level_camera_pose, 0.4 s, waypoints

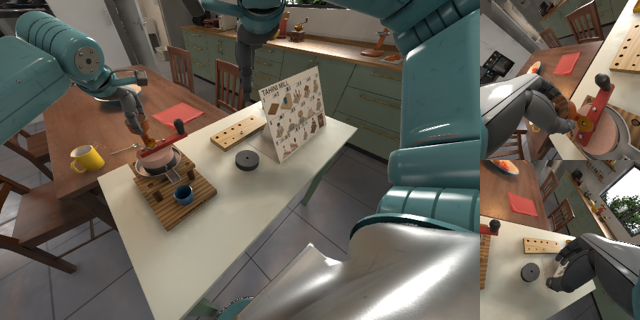R 14 146 368, 0 100 0, 0 0 100, 40, tips 15 19 124, 21 73 125, 4 74 125. L -283 249 391, 0 100 0, 34 0 -94, 46, tips 15 -15 124, 21 -75 125, 4 -76 125. Base. Camera 494, 0 71 70, 100 0 0
R503537342500600500500500600040t500500500i500500500m500500500 L429562348500600500534500406046t500500500i500500500m500500500 B500500500

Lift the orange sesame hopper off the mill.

Rm500500501 L427551347500600500532500405031t502473495i500518496m500510498
